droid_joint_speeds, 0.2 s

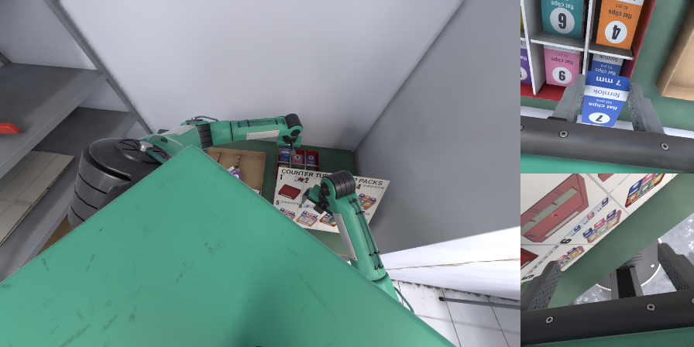R joints 24 5 -53 106 24 -115 60, 423 24 1010, 0 0 -100, 0 -100 0, 110. L joints 42 39 -58 84 49 -81 -111, 621 301 947, 9 5 -99, -53 85 -1, 48. Torso joints 881. Base. Camera 108 46 1657, 40 33 -85, 64 -77 0

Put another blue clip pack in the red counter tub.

[0.00, 0.00, 0.00, 0.00, 0.00, 0.00, 0.00, 0.00, -0.07, -0.07, -0.03, -0.17, -0.06, 0.16, -0.05, 0.65, 0.000, 0.000, 0.000, 0.00]
